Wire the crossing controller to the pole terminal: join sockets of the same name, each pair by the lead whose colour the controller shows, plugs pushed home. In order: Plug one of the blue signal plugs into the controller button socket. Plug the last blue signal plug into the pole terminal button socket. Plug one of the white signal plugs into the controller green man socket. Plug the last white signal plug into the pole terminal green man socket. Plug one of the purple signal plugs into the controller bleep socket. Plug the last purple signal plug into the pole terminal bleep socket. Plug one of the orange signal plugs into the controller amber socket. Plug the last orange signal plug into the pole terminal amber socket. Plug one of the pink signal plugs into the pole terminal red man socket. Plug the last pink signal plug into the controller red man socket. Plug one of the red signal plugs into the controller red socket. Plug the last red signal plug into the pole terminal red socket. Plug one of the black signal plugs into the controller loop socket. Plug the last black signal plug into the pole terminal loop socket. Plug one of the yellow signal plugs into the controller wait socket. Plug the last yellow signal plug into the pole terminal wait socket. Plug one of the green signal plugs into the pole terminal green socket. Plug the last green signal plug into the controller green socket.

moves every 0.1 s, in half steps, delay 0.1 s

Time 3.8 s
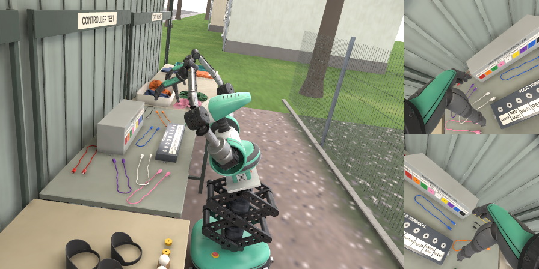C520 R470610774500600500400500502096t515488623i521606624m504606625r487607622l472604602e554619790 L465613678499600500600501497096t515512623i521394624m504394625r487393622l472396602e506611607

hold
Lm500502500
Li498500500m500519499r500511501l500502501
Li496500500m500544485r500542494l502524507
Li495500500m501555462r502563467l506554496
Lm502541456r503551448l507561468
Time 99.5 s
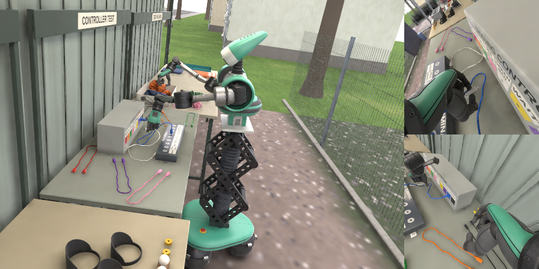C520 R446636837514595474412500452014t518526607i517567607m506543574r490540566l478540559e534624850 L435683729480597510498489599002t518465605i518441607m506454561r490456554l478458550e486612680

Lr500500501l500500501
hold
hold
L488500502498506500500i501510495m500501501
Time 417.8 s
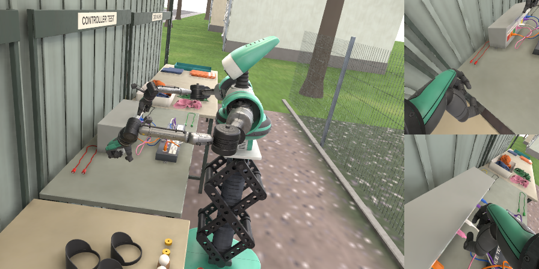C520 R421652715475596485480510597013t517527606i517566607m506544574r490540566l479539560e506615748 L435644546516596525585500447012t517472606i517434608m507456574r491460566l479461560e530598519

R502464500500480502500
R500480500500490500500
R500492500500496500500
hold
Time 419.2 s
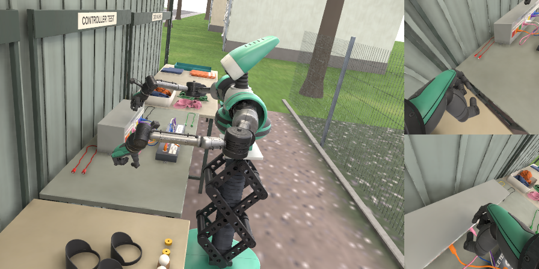C520 R414643698479595479455510589013t517527606i517566607m506544574r490540566l479539560e497612743 L445644532513596526590500456012t517472606i517434608m507456574r491460566l479461560e543598514

B503512571
B504513576
B504514579
B504514582
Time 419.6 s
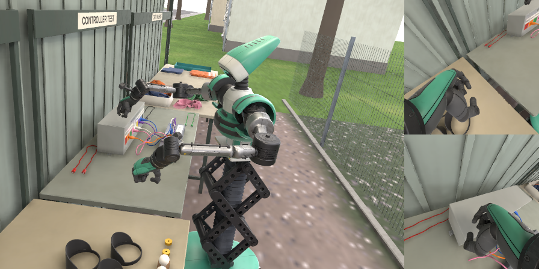C520 R405643663484595475438510578013t517527606i517566607m506544574r490540566l479539560e477612724 L468644506508596528597500474012t517472606i517434608m507456574r491460566l479461560e568598508

B503514583
B503514583
B503514581
B504514577
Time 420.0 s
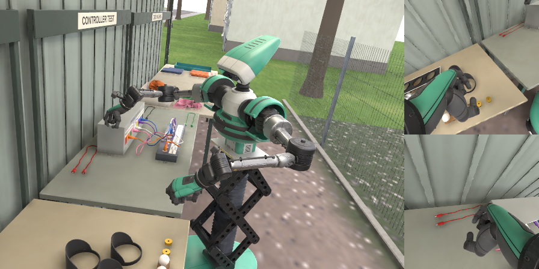C520 R403643619490596472421510561013t517527606i517566607m506544574r490540566l479539560e459612695 L502644481501596529600500498012t517472606i517434608m507456574r491460566l479461560e598598507

B504513571
B503511565
B502509558
B502508549
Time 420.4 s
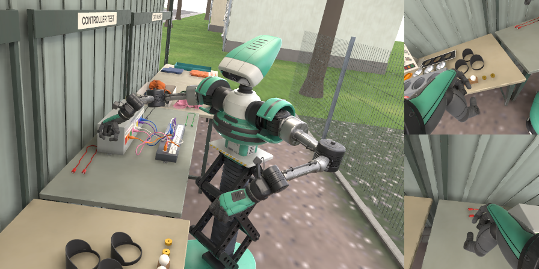C520 R411643581496596471410509543013t517527606i517566607m506544574r490540566l479539560e449612667 L536644467494596529598500519012t517472606i517434608m507456574r491460566l479461560e625598512

B502507539
B502505528
B501503518
hold
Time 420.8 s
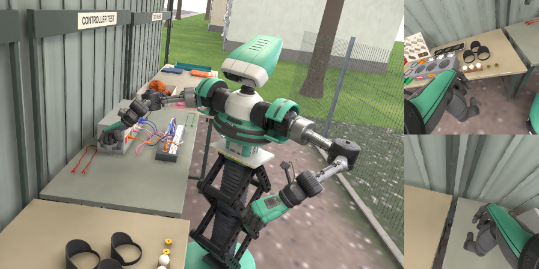C520 R419643561499596470406509532013t517527606i517566607m506544574r490540566l479539560e446612651 L557644463491596528595500531012t517472606i517434608m507456574r491460566l479461560e639598518

hold
hold
hold
hold
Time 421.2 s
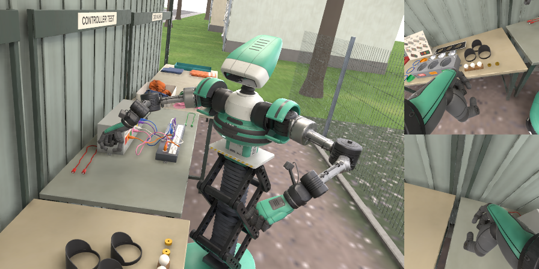C520 R419643559500595470405509531013t517527606i517566607m506544574r490540566l479539560e446612649 L559644462491596528595500532012t517472606i517434608m507456574r491460566l479461560e641598519

R500498500
R492492507
R480486517
R459484539
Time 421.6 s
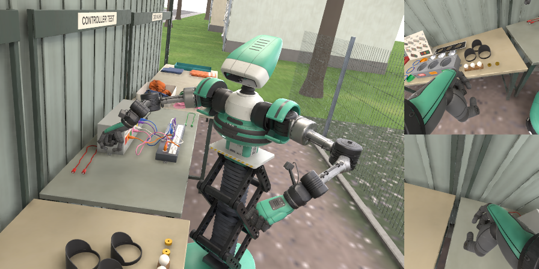C520 R419643559500596470405509531013t517527606i517566607m506544574r490540566l479539560e446612650 L559644462491596528595500532012t517472606i517434608m507456574r491460566l479461560e641598519

R440486556
R422496572501496502500
R413506580503490503500
R410514582503486503500
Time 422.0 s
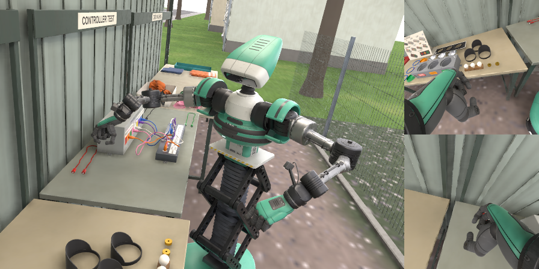C520 R405641572500596471405509529013t517527606i517566607m506544574r490540566l479539560e446609663 L559644462491596528595500532012t517472606i517434608m507456574r491460566l479461560e641598519

R411524581504482505500e511482570
R414534578504480505500e511482557
R417544576504480505500t500498500i500502500
R420558573504480505500
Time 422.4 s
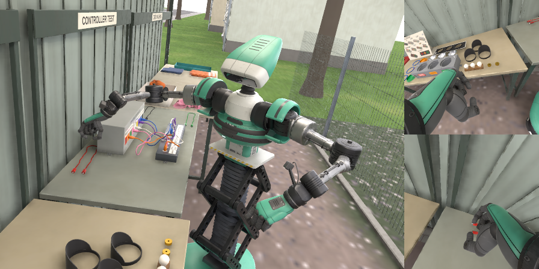C520 R389645586501596473402506518013t517527606i517566607m506544574r490540566l479539560e448606673 L559644462491596528595500532012t517472606i517434608m507456574r491460566l479461560e641598519

R426568568505480506500
R435582560504482505500
R446596550504482505500
R459608539504482505500
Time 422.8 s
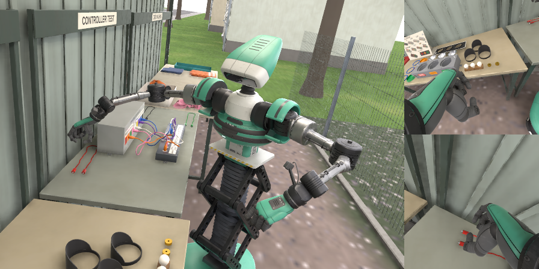C520 R373659600502597476400503504016t517526606i517568607m506544574r490540566l479539560e450607679 L559644462491596528595500532012t517472606i517434608m507456574r491460566l479461560e641598519

R474614525504484505500
R486612512503488503500
R495600504501494502500
R500574500
